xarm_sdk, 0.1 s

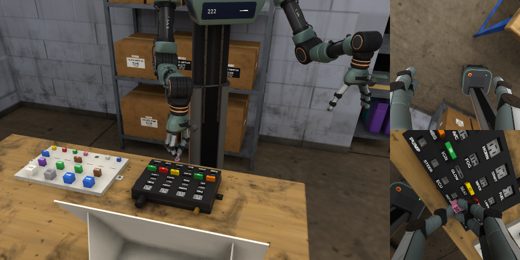R 501 -295 82, 8 -7 -99, 56 -82 10, 1, tips 0 -10 145, 12 11 147, -12 5 145. L 511 353 204, 0 0 -100, 0 -100 0, 126, tips 0 75 145, 12 -74 147, -12 -74 147. Base. Camera 1396 -466 678, -85 22 -48, 24 97 1
right.set_servo_cartesian([500.6, -295.4, 82.3, 174.1, -1.3, 34.5])
right.set_gripper_position(8)
right.move_thumb(0.0, -10.4, 144.8)
right.move_index(11.5, 11.0, 147.2)
right.move_middle(-11.5, 4.7, 145.4)
left.set_servo_cartesian([511.0, 352.8, 203.6, 180.0, 0.1, 0.0])
left.set_gripper_position(850)
left.move_thumb(0.0, 75.2, 145.4)
left.move_index(11.5, -74.1, 146.5)
left.move_middle(-11.5, -74.1, 146.5)
base.move(0.0, 0.0, 0.0)

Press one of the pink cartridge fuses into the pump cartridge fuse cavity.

right.set_servo_cartesian([527.5, -250.5, 82.4, 174.2, -1.5, 34.5])
right.set_gripper_position(0)
right.move_thumb(0.0, -3.5, 142.0)
right.move_index(11.5, 0.9, 143.1)
right.move_middle(-11.5, 2.5, 144.4)
left.set_servo_cartesian([511.1, 352.8, 203.5, 180.0, 0.1, 0.0])
base.move(-0.1, -0.1, 0.0)
